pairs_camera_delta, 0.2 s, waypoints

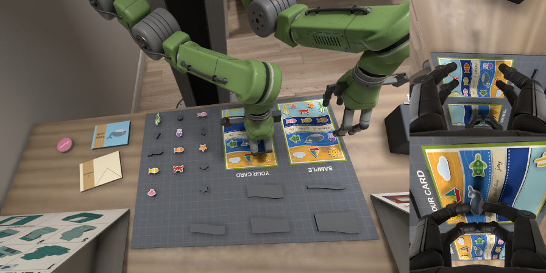R 157 12 638, 23 45 86, -3 -88 47, 17, tips 19 -18 132, 18 15 131, -18 6 127, -18 -8 127. L 353 -53 580, 15 46 88, 3 88 -47, 76, tips 18 46 147, 18 -46 147, -18 -46 147, -18 46 147. Base. Camera 1415, -15 -46 -88

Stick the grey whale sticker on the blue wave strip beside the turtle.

R: position x=+1 y=+2 z=+6 rotation rx=-0.3 ry=-1.1 rz=-1.9 grip=-15 thumb thumb_x=+0 thumb_y=+7 thumb_z=-4 index index_x=+0 index_y=-11 index_z=-5 middle middle_x=+0 middle_y=-1 middle_z=+0 ring ring_x=+0 ring_y=+1 ring_z=-1 | L: position x=+0 y=+0 z=+0 grip=+1 thumb thumb_x=+0 thumb_y=+0 thumb_z=+0 index index_x=+0 index_y=-1 index_z=+0 middle middle_x=+0 middle_y=-1 middle_z=+0 ring ring_x=+0 ring_y=+0 ring_z=+0 | base forward=+0 left=+0 turn_left=+0.0
